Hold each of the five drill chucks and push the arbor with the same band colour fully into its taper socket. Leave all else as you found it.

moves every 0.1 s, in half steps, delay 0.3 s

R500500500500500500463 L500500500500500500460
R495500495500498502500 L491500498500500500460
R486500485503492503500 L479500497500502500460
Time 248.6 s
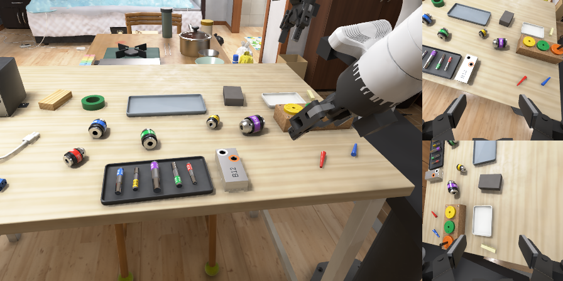C535 R561567484473589464480532593085e651460494 L548568357479581554589493545085e633464319

R469500466506484507500 L453502493498504499500
R448500449509476510500 L423502488497506497460
R435500438511472512500 L402504485497506497462
R431500431512472514500 L395506485497506497500
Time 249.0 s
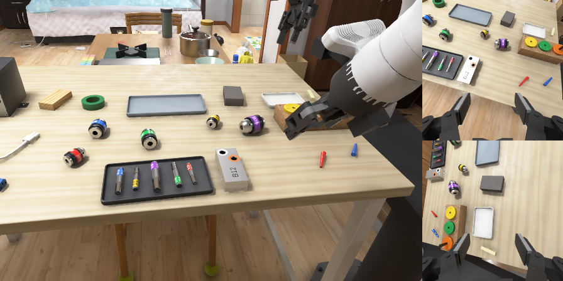C535 R558567480473589464473529592062e648460496 L542568356480582554590493544060e628466318

R431498429512472516500 L396506489497506497500
R434500434512474514500 L401512490498506499500
R437500437509476512500 L407514492498506499500
R438502439509476512500 L414518493498504499500
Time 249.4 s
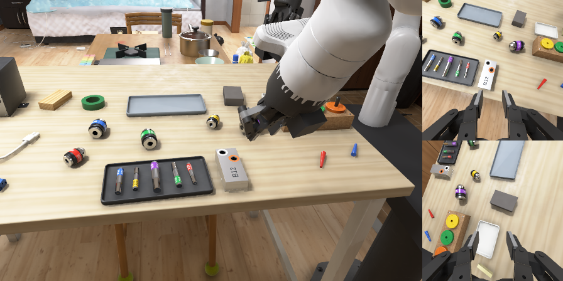C535 R544567467472590465453519586048e639462499 L523568354485584553591492540027e612473316

R439502439509476512500 L420524495498504499500
R442500440509478510500 L427530497500506498500
R435502436511476512500 L441536502500506498500
R423504424512470514500 L456542507498506499500
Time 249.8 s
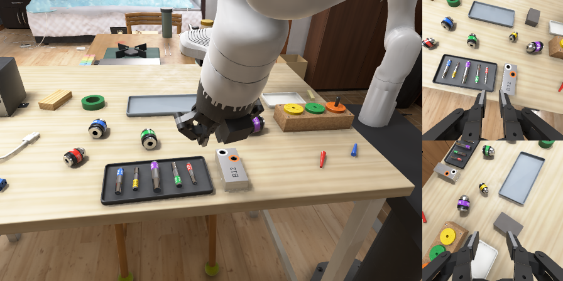C535 R530567453471590467436508576048e625465500 L503572352489585551593491536022e591488315

R417506415512468516500 L474536511
R413508416514468515500 L489522507500502500500
R415510414516464515500 L496506501
R415512416516464517500 L498502500
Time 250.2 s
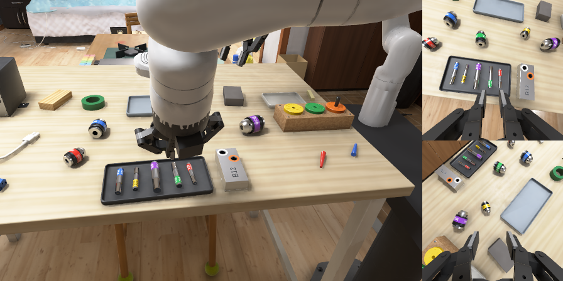C535 R512568435470590468419494558048e604473493 L491581353493586550594489531022e575507316

R421516421516464517500
R423518424516462517500
R427522432516460517500
R435528438517458518500
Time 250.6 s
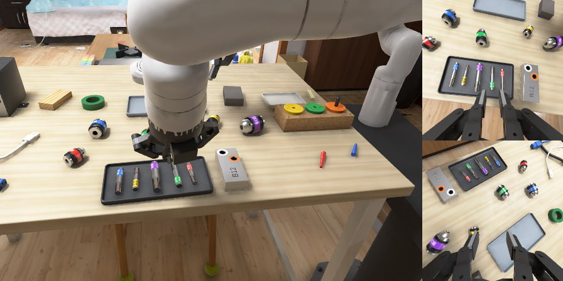C535 R493571416469590471408478531048e585487480 L490582353493586551594489531022e574508316

R445530446519458518500
R462532462518462516500
R476528479514468513500
R486516493506482509500
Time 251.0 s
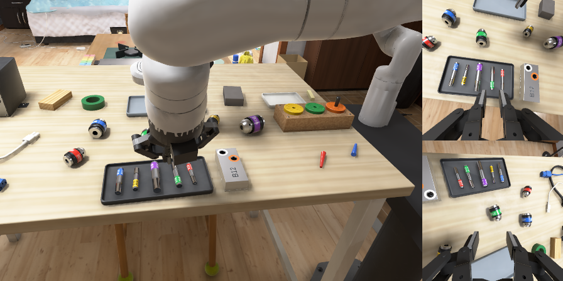C535 R480576403467590472406466501048e574500470 L490582353493586551594489531022e574508316

R495506495503492503500
hold
hold
hold
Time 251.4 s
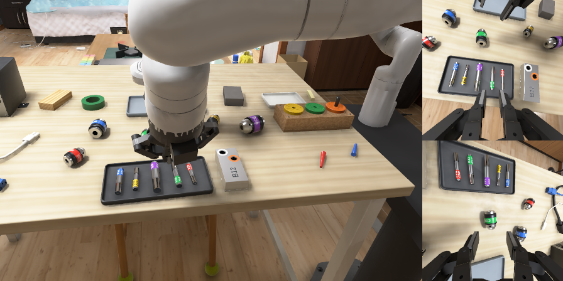C535 R475581399466590474411460479048e569510463 L490582353493586551594489531022e574508316

hold
hold
hold
R496514499500496500500 L500512506498502500500
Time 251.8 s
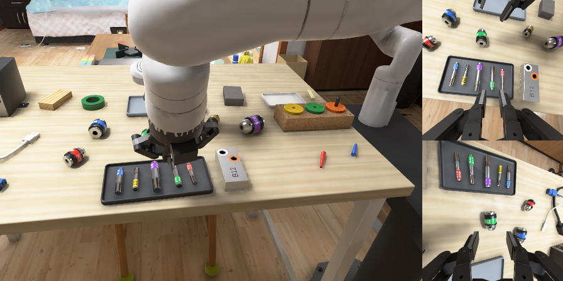C535 R475581399466590474411460478048e568511463 L490582353493586551594489531022e574508316

R493530496500494500500 L499530513499502502500
R485558489500492500500 L498558523499502504500
R477572483499488502500 L497574528499502504500
R477574483500492500500 L498572532499502504500e491510523
